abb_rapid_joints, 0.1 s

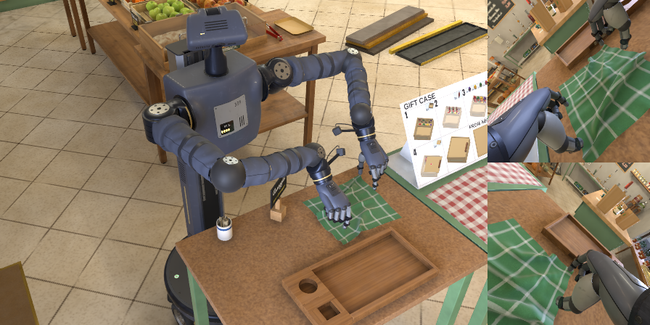R joints 92 2 -104 94 53 -80 101, 519 95 48, 1 0 -100, 100 -2 1, 36, tips 15 12 125, 15 82 126, 6 44 74, -10 40 67, -22 39 60. L joints 43 83 -54 127 59 -53 36, 454 312 49, -1 0 -100, -97 26 1, 48, tips 15 -4 124, 15 -89 126, 6 -44 74, -10 -41 66, -22 -39 60. Torso joints 652. Base. Camera 1248 -795 1169, -63 47 -62, 61 79 -3
T_ROB_R: MoveAbsJ [91.8,2.3,-104.1,94.1,52.9,-80.4,100.8], vmax, fine, tool0;
T_ROB_R: g_MoveTo 36.5;
T_ROB_R: Set_thumb [14.9,11.5,124.6];
T_ROB_R: Set_index [15.2,82.3,125.8];
T_ROB_R: Set_middle [6.4,43.6,74.2];
T_ROB_R: Set_ring [-9.6,40.5,66.5];
T_ROB_R: Set_little [-21.6,39.0,59.6];
T_ROB_L: MoveAbsJ [43.0,82.6,-54.2,126.9,58.6,-53.0,36.1], vmax, fine, tool0;
T_ROB_L: g_MoveTo 47.7;
T_ROB_L: Set_thumb [15.1,-3.9,124.2];
T_ROB_L: Set_index [15.1,-89.4,125.6];
T_ROB_L: Set_middle [6.1,-43.9,74.3];
T_ROB_L: Set_ring [-9.6,-40.7,65.5];
T_ROB_L: Set_little [-21.7,-39.1,59.5];
Set_torso [652.0];
Set_base [0.0,0.0,0.0];

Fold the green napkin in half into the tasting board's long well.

T_ROB_R: MoveAbsJ [91.5,1.6,-104.3,96.2,52.4,-82.0,103.1], vmax, fine, tool0;
T_ROB_R: g_MoveTo 36.4;
T_ROB_R: Set_thumb [15.0,11.6,124.6];
T_ROB_R: Set_index [15.2,82.5,125.8];
T_ROB_R: Set_ring [-9.6,40.5,66.7];
T_ROB_R: Set_little [-21.5,39.1,59.6];
T_ROB_L: MoveAbsJ [43.8,79.1,-54.2,124.0,57.9,-54.5,35.0], vmax, fine, tool0;
T_ROB_L: g_MoveTo 47.6;
T_ROB_L: Set_thumb [15.0,-4.0,124.2];
T_ROB_L: Set_index [15.2,-89.6,125.6];
T_ROB_L: Set_middle [6.1,-43.9,73.8];
T_ROB_L: Set_ring [-9.6,-40.7,65.6];
T_ROB_L: Set_little [-21.6,-39.1,59.6];
Set_torso [655.0];
